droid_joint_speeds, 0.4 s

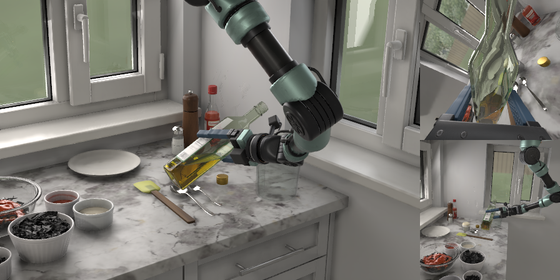R joints 121 50 -139 98 -42 45 -57, 352 37 157, 55 81 -19, 30 -41 -86, 61. Torso joints 869. Camera -1191 -171 710, 94 12 -33, 14 -99 1

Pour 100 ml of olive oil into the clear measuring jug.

[0.04, -0.06, 0.02, -0.08, -0.01, 0.09, 0.05, 0.36, 0.000]
